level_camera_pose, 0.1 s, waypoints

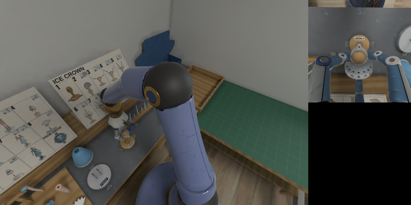R -165 613 367, 3 100 -2, -93 2 -37, 45, tips 0 -34 146, 27 15 145, -24 12 145. Base. Camera 726, 0 73 69, 100 0 0
R459653342503600498407502463045t500500500i500500500m500500500 B500500500

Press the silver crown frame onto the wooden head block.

R459653342503600499407502463048t500498500i501501500m498501500
